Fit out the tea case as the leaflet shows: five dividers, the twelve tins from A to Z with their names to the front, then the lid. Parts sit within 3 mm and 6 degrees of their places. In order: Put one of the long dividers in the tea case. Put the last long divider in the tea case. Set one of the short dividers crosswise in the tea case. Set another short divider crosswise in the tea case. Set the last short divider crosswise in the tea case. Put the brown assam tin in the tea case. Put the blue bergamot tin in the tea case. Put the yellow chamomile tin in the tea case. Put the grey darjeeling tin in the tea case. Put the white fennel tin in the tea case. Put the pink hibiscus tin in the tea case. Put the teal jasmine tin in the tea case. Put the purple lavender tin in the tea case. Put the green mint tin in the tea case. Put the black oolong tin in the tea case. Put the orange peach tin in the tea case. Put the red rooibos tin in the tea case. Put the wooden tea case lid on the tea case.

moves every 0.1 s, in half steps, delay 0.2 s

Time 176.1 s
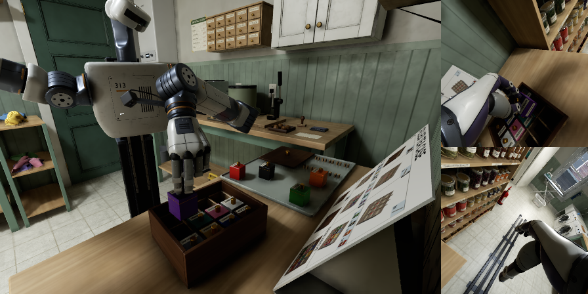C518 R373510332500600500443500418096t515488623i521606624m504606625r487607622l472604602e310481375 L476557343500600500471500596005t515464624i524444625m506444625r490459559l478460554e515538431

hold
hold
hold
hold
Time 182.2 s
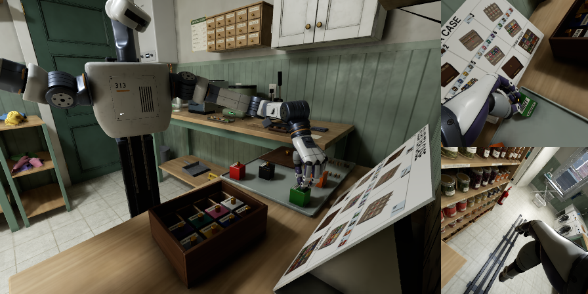C518 R374509332500600500443500418096t515488623i521606624m504606625r487607622l472604602e310481375 L558580388500600500477500597008t515465624i524442625m506442625r490459566l479461559e541539493

Lt501493498i499501499m500501498r500500498l500500499
Li500500499r500500497l500500497
Li500502499m500502499
Li500503499m500503499r500500497l501499497
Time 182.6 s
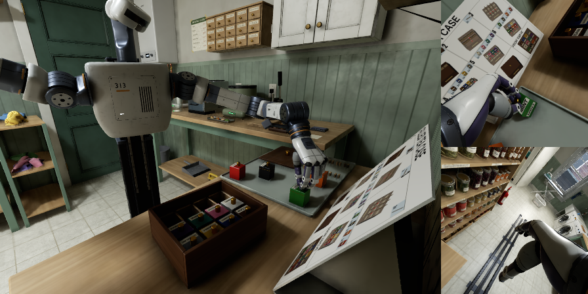C518 R374510332500600500443500418096t515488623i521606624m504606625r487607622l472604602e310481375 L558581388500600500477500597006t515464624i523442625m506443625r490459565l479461559e541539493

L500492500i499504499r500500497
L500476500l500499498
L500448500
L500416500t500495498r500499498
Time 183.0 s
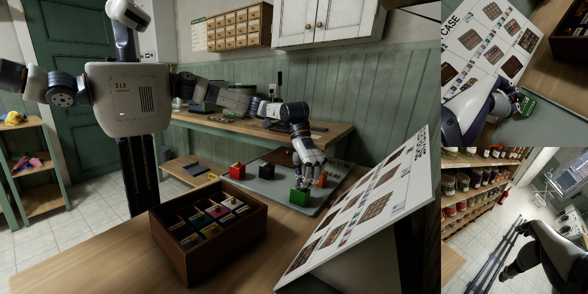C518 R374510332500600500443500418096t515488623i521606624m504606625r487607622l472604602e310481375 L558580388500600500477500597005t515463624i524442625m506443625r490459561l479460555e541538493

L491398497
L477394495
L454414490
L429444485500502500500
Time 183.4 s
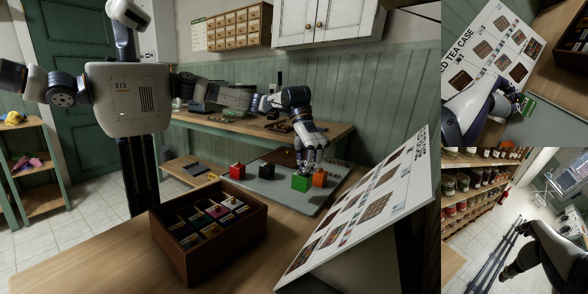C518 R374509332500600500443500418096t515488623i521606624m504606625r487607622l472604602e310481375 L557563388500600499477501597006t515464624i524443625m506444625r490459559l478460554e543533491

L406476482503504500500
L392492480501506501500
L383498477500506500500e496506466
L383500477500504500500
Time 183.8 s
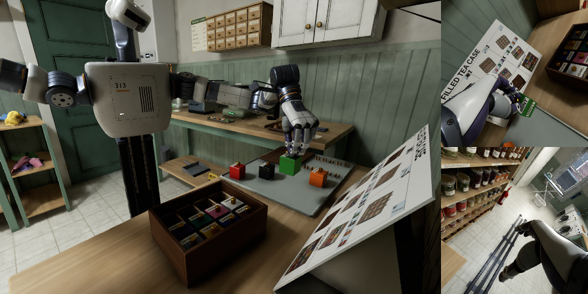C518 R374509332500600500443500418096t515488623i521606624m504606625r487607622l472604602e310481375 L542553385500600500479500598005t515464624i524443625m506444625r490459559l478460554e542533485

L382500476500504500500
L381504477499506501500
L388512479
L398520480501504501500
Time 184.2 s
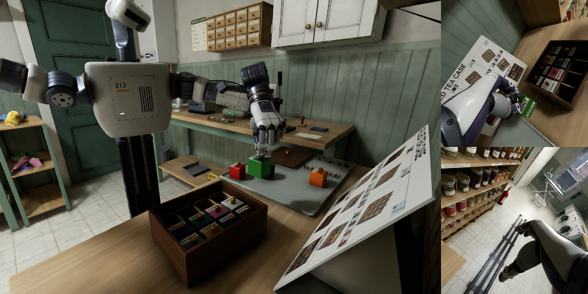C518 R374509332500600500443500418096t515488623i521606624m504606625r487607622l472604602e310481375 L518553380500600499482501598005t515464624i524443625m506444625r490459559l478460554e541535476

L420522485501504501500
L446518490
L472512495
L489506497t499495498i500502499
